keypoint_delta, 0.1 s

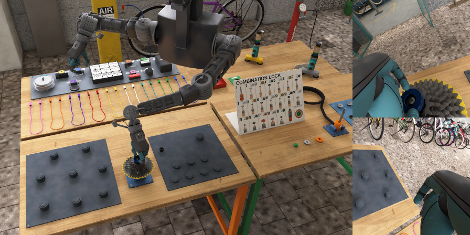R -457 921 1428, 0 100 1, -60 1 -80, 38, tips 15 11 114, 15 83 114, 6 44 74, -10 40 66. L -158 1173 1063, -8 99 -8, -55 2 83, 21, tips 15 -22 107, 17 -70 108, 6 -45 63, -11 -43 56. Base. Camera 1303, 1 65 76, 100 -2 0

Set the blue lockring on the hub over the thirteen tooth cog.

R500500500502500504497500496t500500500i500500500m500500500r500500499 L499504501508500484492500509t500489496i501511496m500500500r500500500 B500500500
